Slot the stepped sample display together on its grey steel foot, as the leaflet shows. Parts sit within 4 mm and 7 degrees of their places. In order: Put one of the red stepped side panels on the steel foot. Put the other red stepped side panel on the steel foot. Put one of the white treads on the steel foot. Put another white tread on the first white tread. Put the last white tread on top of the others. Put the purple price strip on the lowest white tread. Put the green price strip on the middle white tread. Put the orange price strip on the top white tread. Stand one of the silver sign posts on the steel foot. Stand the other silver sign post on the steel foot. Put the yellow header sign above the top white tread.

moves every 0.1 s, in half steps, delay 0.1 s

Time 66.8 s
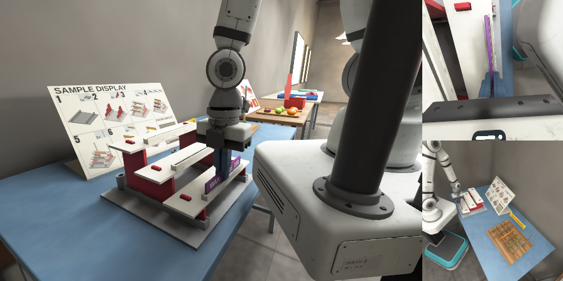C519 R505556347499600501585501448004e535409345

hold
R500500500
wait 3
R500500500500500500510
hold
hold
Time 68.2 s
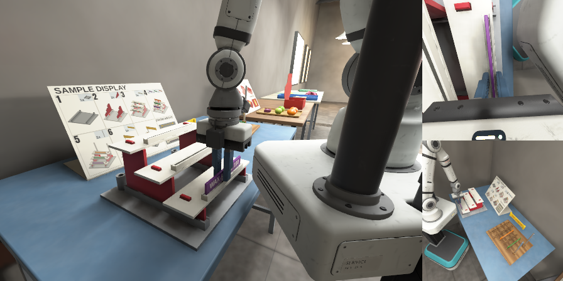C519 R505556347499600501585501448014e535410345

R500476500
R501456506500500500510
R506454530
R511464563
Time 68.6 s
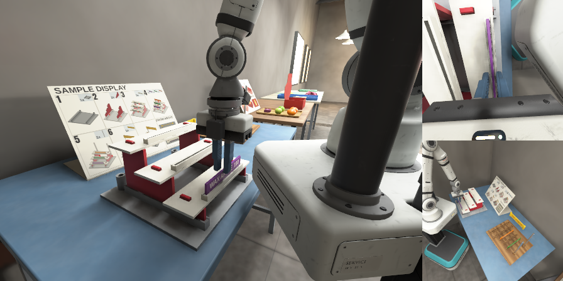C519 R505550348499600501585501448014e540407345

R514472591
R519474606
R519478613500500500500
R517486615
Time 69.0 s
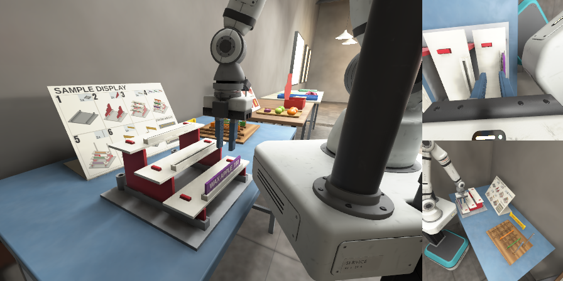C519 R508544368499600500585501448024e550404352

R518498618
R517508619
R519512620501492498500
R520514619501482498500
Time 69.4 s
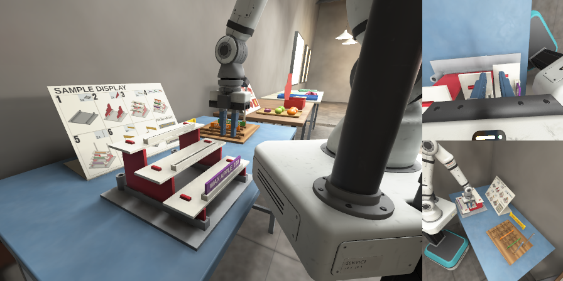C519 R512544393499600500585501448024e551405363

R520514619502470501500
R518514618502460501500
R517514619501456498500
R517514619501454498500
